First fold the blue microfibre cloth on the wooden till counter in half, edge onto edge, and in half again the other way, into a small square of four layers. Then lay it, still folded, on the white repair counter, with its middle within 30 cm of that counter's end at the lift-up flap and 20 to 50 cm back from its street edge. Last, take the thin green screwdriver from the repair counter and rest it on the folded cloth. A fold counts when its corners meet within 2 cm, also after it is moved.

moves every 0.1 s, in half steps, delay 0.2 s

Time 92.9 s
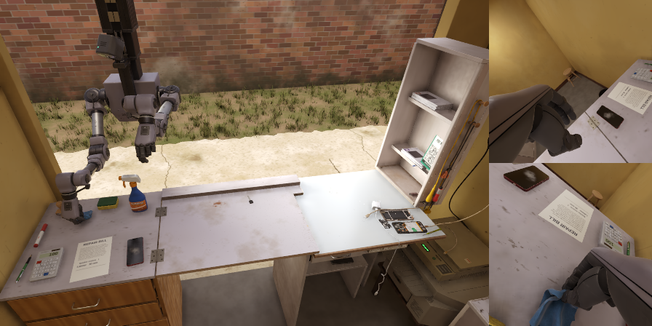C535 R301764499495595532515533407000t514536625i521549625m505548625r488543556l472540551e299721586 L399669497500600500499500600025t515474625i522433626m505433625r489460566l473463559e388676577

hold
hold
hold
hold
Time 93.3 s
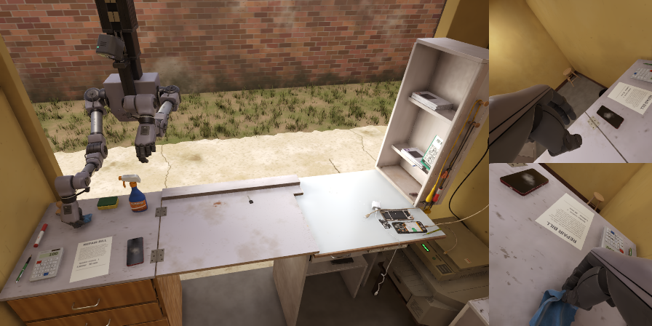C535 R303764494494595532516532407000t514536625i521549625m505548625r488543556l472540551e299716581 L399669497500600500499500600025t515474625i522433626m505433625r489460566l473463559e388676577

hold
Rt502515494i500496498m500498497r500499502l500499502
R500498500t502502498i501510502m500509500r500497506l500499504
Rt501492499i501516501m500517500r500499507l501497506
Rt501489500i502516500m500517501r500499506l501498506
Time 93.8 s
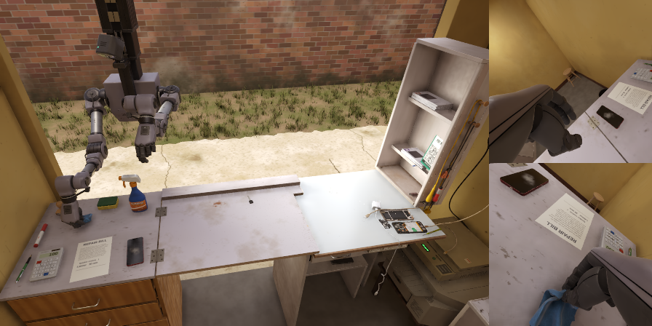C535 R303764495494595531516532407000t514538624i521552626m505551624r488542558l472539553e299716582 L399669497500600500499500600025t515474625i522433626m505433625r489460566l473463559e388676577

Ri501510499r500499505
Ri500504499m500503500l500500503
Rt500499500
hold
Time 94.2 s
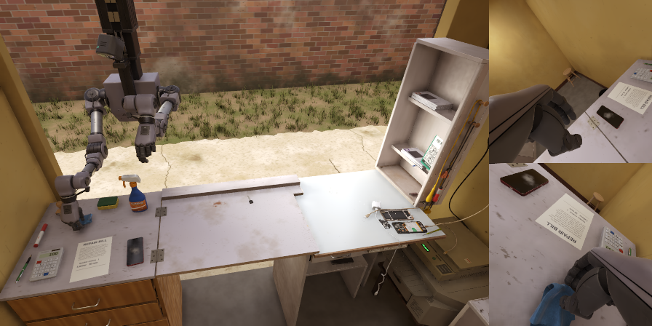C535 R303763494494595531516532407024t515528624i522567626m505567625r489540565l473537559e299716582 L399669497500600500499500600025t515474625i522433626m505433625r489460566l473463559e388676577

hold
R500498500i500499500
hold
R500498500
R500498500
R500498500
